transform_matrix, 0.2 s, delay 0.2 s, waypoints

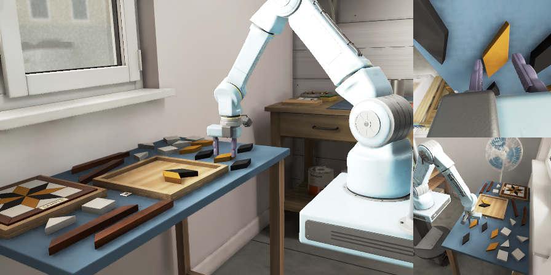R 520 -80 805, 1 0 -100, 99 13 1, 48. Camera -136 1040 1146, 54 -81 -22, -84 -55 -4
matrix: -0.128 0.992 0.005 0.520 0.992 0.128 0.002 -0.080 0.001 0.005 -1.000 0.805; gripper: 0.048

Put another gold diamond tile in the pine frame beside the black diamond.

matrix: -0.134 0.991 0.003 0.522 0.991 0.134 0.005 -0.079 0.005 0.004 -1.000 0.803; gripper: 0.036
